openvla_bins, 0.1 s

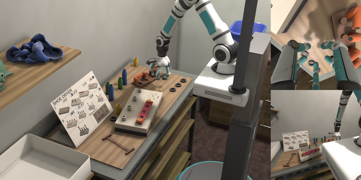R 166 -93 2534, -1 85 53, 46 -47 76, 58, tips 0 -37 146, 35 -12 147, 22 30 146, -21 30 146, -35 -11 147. Base. Camera 1370, 0 -85 -53

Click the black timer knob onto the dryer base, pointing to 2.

135 121 145 130 120 125 93 128 128 128 128 128 128 128 128 128 128 128 128 128 128 128 128 128 128
